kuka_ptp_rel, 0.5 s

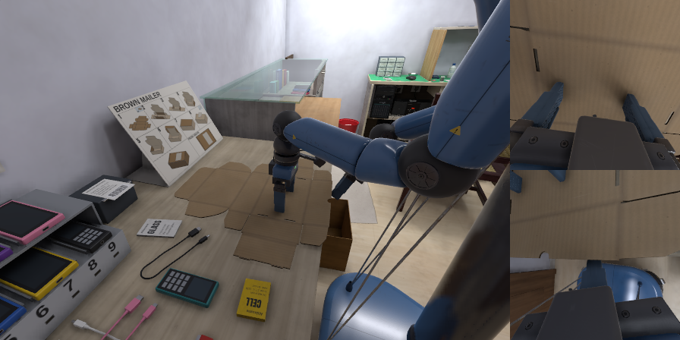R joints -19 -37 106 24 -36 -7, 269 -95 804, 46 41 -79, 26 -91 -32, 0. L joints -32 5 87 0 -92 31, 409 15 835, 1 0 -100, 0 -100 0, 94. Torso joints 777. Base. Camera 266 567 1266, 34 -79 -51, -93 -37 -3

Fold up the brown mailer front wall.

R: PTP_REL {A1 0.30, A2 -0.05, A3 -0.08, A4 0.34, A5 0.02, A6 -0.54}
R: GRIP(0.3)
L: PTP_REL {A1 -0.20, A2 -0.12, A3 0.16, A4 -0.02, A5 -0.03, A6 0.20}
L: GRIP(94.0)
